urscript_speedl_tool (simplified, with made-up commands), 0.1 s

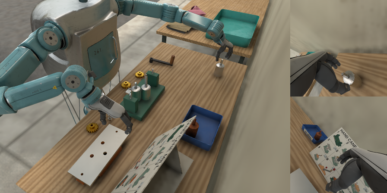R -97 566 445, 1 100 0, 94 -1 -33, 76, tips 15 1 125, 22 92 126, 4 93 126. L 472 667 1040, -1 100 0, -91 -1 -42, 62, tips 15 -8 124, 21 -86 126, 4 -85 125. Base. Camera 797, 1 69 72, 100 -1 0

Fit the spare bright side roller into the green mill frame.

right: speedl(in_tool([0.000, 0.000, 0.000, 0.00, 0.00, 0.00]), a=5)
right: rq_move(53)
right: set_thumb([0.000, 0.000, 0.000])
right: set_index([0.000, 0.000, 0.000])
right: set_middle([0.000, 0.000, 0.000])
left: speedl(in_tool([-0.005, -0.009, 0.062, 0.00, -0.01, -0.46]), a=5)
left: rq_move(89)
left: set_thumb([0.000, 0.000, 0.000])
left: set_index([0.000, 0.000, 0.000])
left: set_middle([0.000, 0.000, 0.000])
set_base([0.000, 0.000, 0.00])
